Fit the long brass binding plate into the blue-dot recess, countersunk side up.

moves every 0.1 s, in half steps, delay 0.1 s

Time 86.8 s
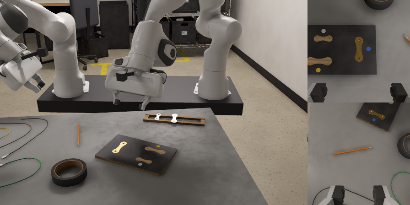C525 R411595478564577498503495400036e324540584 L480610475476582448409500542080e538506575

hold
hold
hold
hold
hold
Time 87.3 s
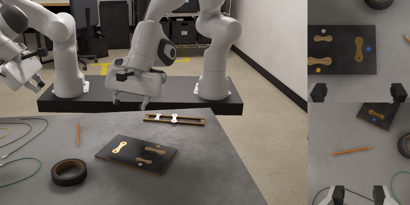C525 R411595478564577498503495400036e324540584 L480610475476582448409500542080e538506575

hold
hold
hold
hold
hold
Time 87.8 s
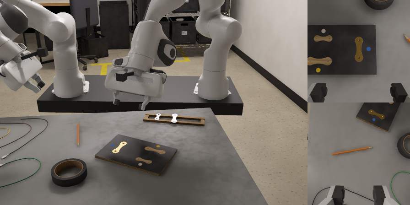C525 R411595478564577498503495400036e324540584 L480610475476582448409500542080e538506575

done
